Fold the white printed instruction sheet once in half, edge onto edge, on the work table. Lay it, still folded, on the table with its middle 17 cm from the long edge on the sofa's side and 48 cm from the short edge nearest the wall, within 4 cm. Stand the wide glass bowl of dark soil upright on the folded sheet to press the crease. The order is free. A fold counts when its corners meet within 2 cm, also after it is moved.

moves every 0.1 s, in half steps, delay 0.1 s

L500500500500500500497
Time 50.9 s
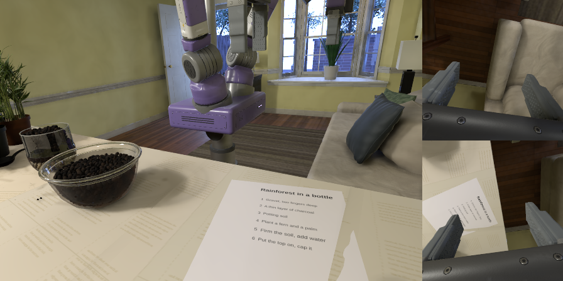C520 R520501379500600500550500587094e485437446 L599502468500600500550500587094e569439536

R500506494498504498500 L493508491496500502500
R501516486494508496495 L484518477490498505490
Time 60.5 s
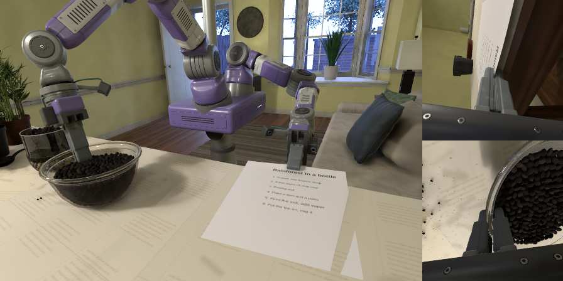C520 R428552374519596482568474432009e466456426 L543566376462521410508598519002e586536499

hold
R500490502496500496500 L496480496502500500500
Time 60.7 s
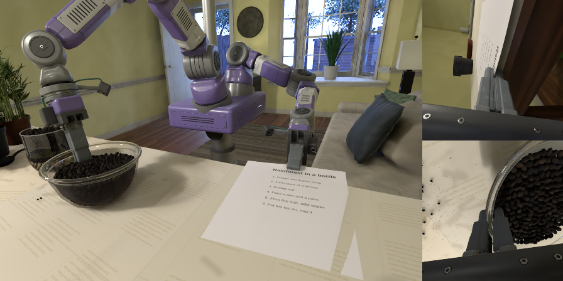C520 R428552374519596481568473432009e466456426 L543566376462521410508598519002e586536499

R500478500491500493500 L491456493504500500500
R502466494489500489500 L483430487508500497500
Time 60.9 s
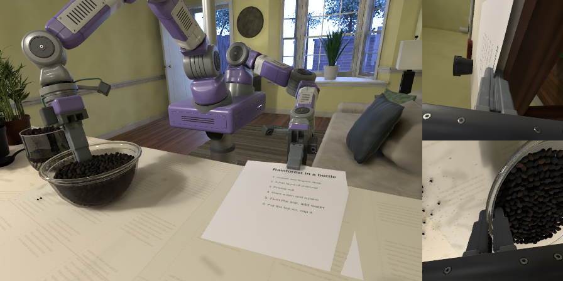C520 R428551373521595479568470433009e465455427 L543563376462521410508598520002e587531497

R508456479487500487500 L477414484512502495500
R520454454487500489500 L471406482513502493500
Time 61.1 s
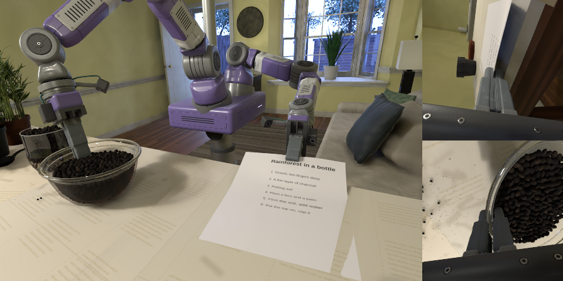C520 R428549373523595478567469433009e465455427 L541558375462524411509597522002e587525496

R527456434491500493500 L463408483517502493500
R534462419 L454410482521500492500
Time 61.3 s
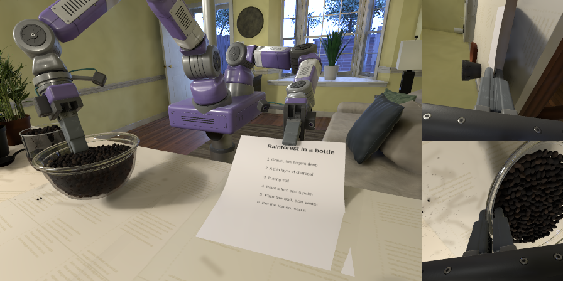C520 R431544367526593475566464434009e465456426 L537545372462531413513595528002e581501490

R535468415 L452410480523500490500
R536470417 L452410482525500488500
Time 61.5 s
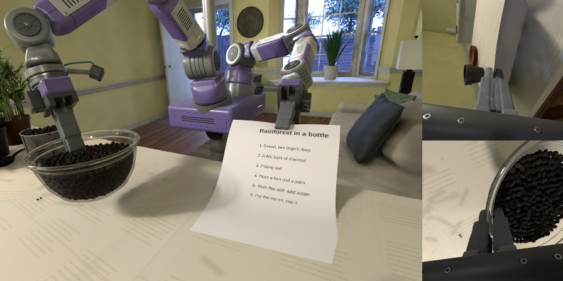C520 R433541360526593474566463434009e466457425 L533538370462537415515593534002e576492488

R534470421 L451410484525500488500
R527472434 L445410488521500490500
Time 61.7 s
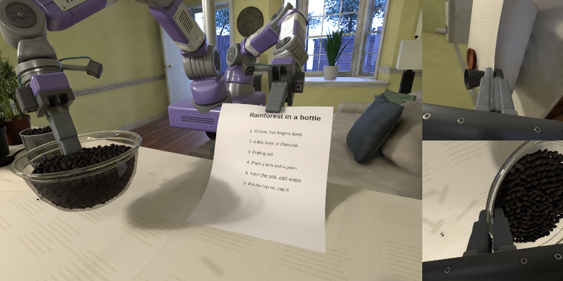C520 R438538349526593475566464434009e467463419 L526525368464548420519588544002e555475486

R520478452 L437416495519500490500
R510484475 L428426506517500493500
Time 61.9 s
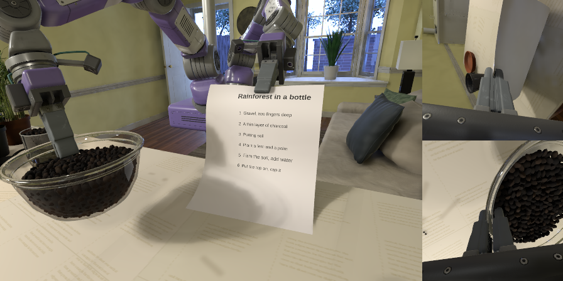C520 R440536343526593475566463434009e467465418 L522518367465554423522584549002e549472485

L419434516513502493500
L416442523510502495500
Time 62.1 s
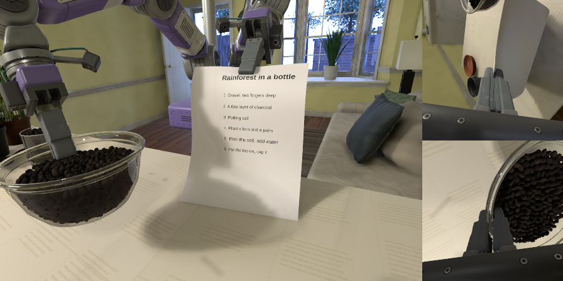C520 R442536340526593475566463434009e467467416 L514509367467560427524580555002e539471485

R500492502494500494500 L414452523
L420486506498502500500
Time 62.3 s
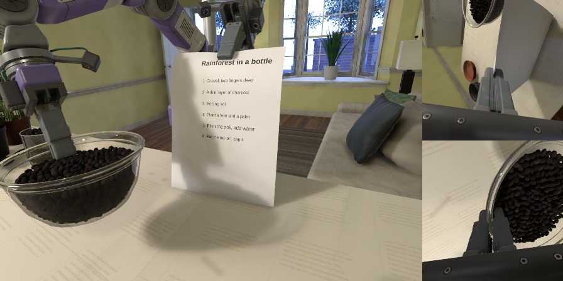C520 R441535340526593474566463434009e467467416 L504503369468563429526578557002e532470485

L431518487490502503500
R500492500496500496500 L451546464483500507500
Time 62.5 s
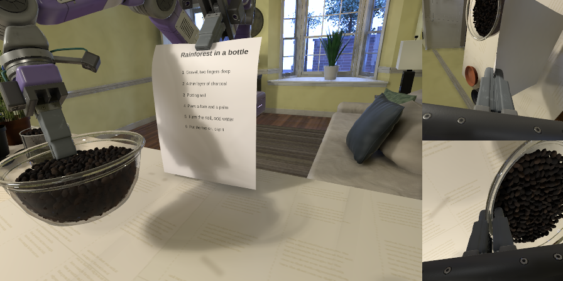C520 R441535340527592473565462435009e467467416 L495500371467563429527578557002e526470486

L468556448477500512500
R500494500494500494500 L478564446473500514500
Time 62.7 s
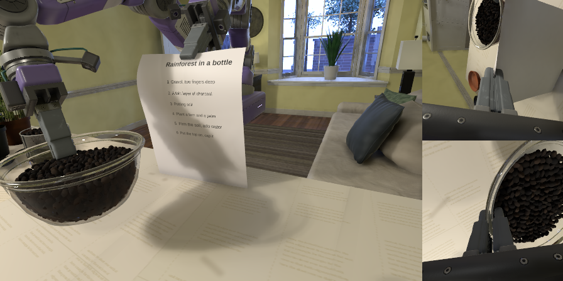C520 R441535340527592473565462435009e467467417 L489505367466558426525582552002e524474484

L480566449471500514500
R500492502 L478568456471500512500
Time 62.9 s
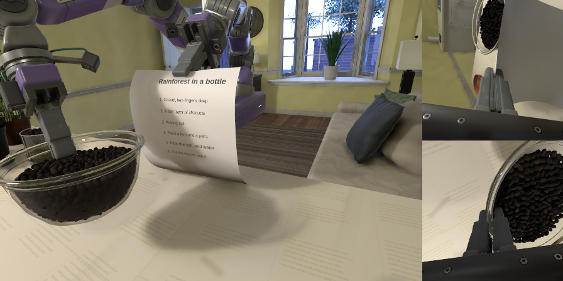C520 R441536340528592472565461435009e467466417 L485513359462546420519589542002e524485479

L483572461471500512500
L494578476477500510500
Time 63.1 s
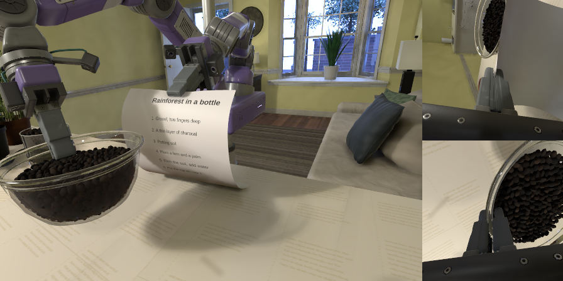C520 R441535340528592472565461435009e467466417 L483521355460536416515593532002e525496476

L506582494485498507500
L513576517494500502500
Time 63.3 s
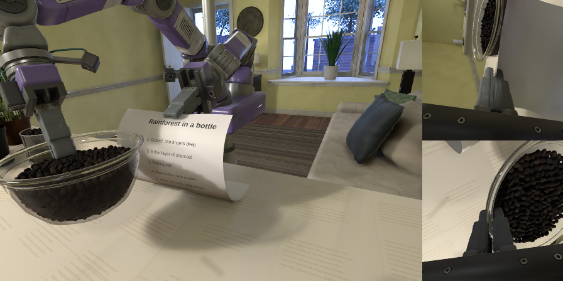C520 R441535340528592472565461435009e467466417 L482528353459529413513596527002e526501476

L519570539504500498500
L522560556512500495500
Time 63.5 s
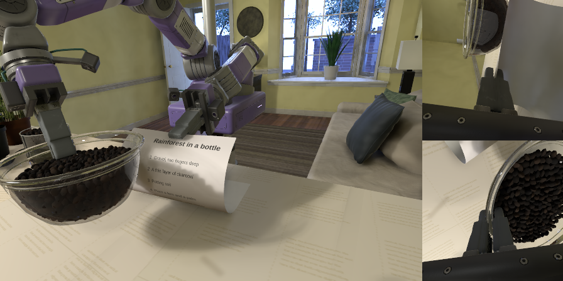C520 R441535340528592472565461435009e467466417 L484537354460527412511596524002e532506475

L525556568517502493500
L527546562517502493500
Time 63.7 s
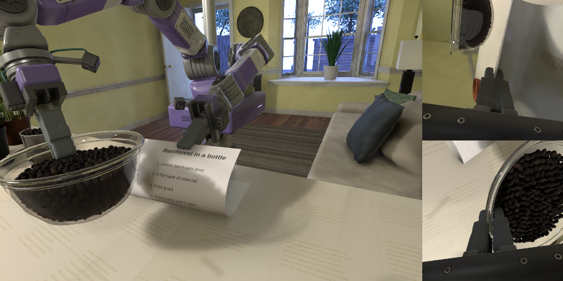C520 R441535340528592472565461435009e467466417 L486544360460531413513595528002e541503475

L522536546514500495500
L512520525508500497500
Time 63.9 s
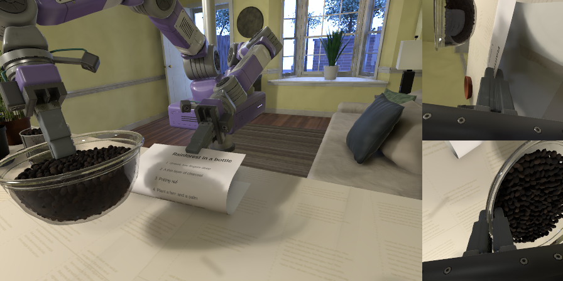C520 R441535340528592472565461435009e467466417 L489549367461537416516593534002e547498476

L505506510
hold
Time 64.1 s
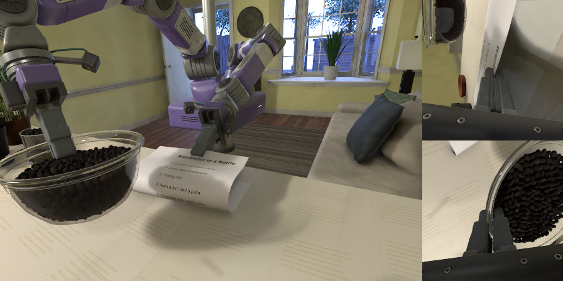C520 R441535340528592472565461435009e467466417 L490551370461540417517592536002e548497477

hold
hold
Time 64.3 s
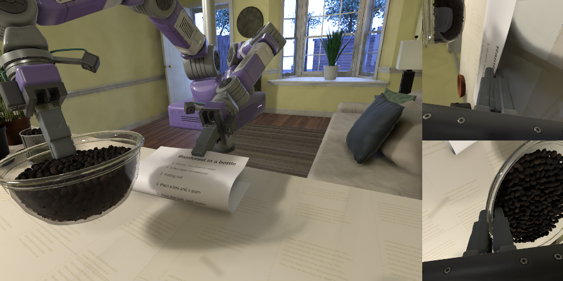C520 R441535340528592472565461435009e467466417 L491552370461541417517591537002e549496477

hold
R500492500
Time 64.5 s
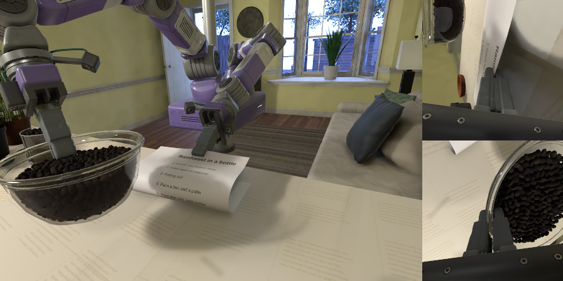C520 R441535340528592472565461435009e467466417 L491552370461541417517591537002e549496477

R502490500 L500498502
hold
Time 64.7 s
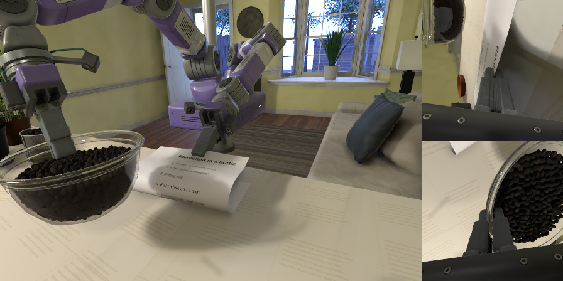C520 R441535340528592472565461435009e467466417 L491552370461541417517591537002e549496477

hold
hold
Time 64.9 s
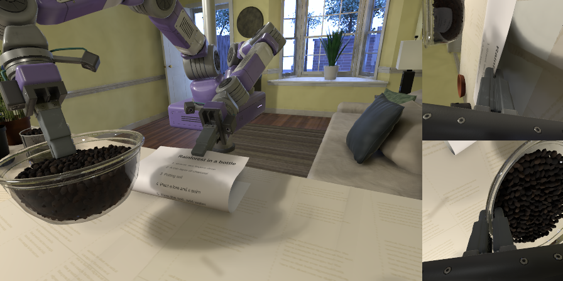C520 R441535340528592472565461435009e467466417 L491551370461541417517591537002e549496477

hold
hold
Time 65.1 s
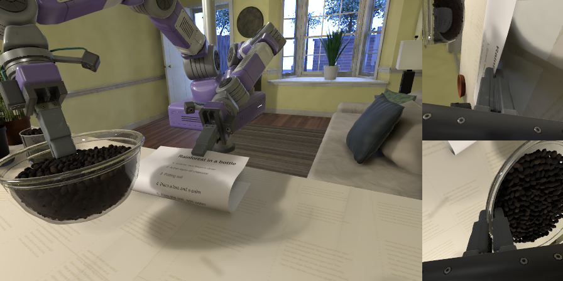C520 R441535340528592472565461435009e467466417 L491551370461541417517591537002e549496477

hold
hold
